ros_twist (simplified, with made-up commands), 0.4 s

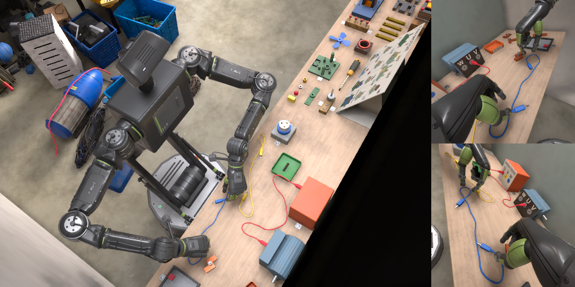R 427 -324 72, -11 9 -99, 73 68 -1, 11, tips 15 28 125, 15 65 125, 6 44 74, -10 40 66, -21 39 59. L 402 -103 68, -27 -30 -92, -78 62 2, 11, tips 15 -28 124, 15 -66 125, 7 -43 74, -10 -40 66, -21 -39 59. Base. Camera 794 -501 1492, -34 35 -87, 83 55 -10

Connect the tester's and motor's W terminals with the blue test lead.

right_twist: {linear: {x: -0.007, y: 0.006, z: -0.028}, angular: {x: 0.00, y: 0.00, z: 0.00}}
right_gripper: {position: 0.011}
right_thumb: {thumb_x: 0.000, thumb_y: 0.000, thumb_z: 0.000}
right_index: {index_x: 0.000, index_y: 0.000, index_z: 0.000}
right_middle: {middle_x: 0.000, middle_y: 0.000, middle_z: 0.000}
right_ring: {ring_x: 0.000, ring_y: 0.000, ring_z: 0.000}
right_little: {little_x: 0.000, little_y: 0.000, little_z: 0.000}
left_twist: {linear: {x: -0.014, y: -0.007, z: -0.028}, angular: {x: 0.00, y: 0.00, z: -0.05}}
left_gripper: {position: 0.011}
left_thumb: {thumb_x: 0.000, thumb_y: 0.000, thumb_z: 0.000}
left_index: {index_x: 0.000, index_y: 0.000, index_z: 0.000}
left_middle: {middle_x: 0.000, middle_y: 0.000, middle_z: 0.000}
left_ring: {ring_x: 0.000, ring_y: 0.000, ring_z: 0.000}
left_little: {little_x: 0.000, little_y: 0.000, little_z: 0.000}
cmd_vel: {linear: {x: 0.000, y: 0.000}, angular: {z: 0.000}}
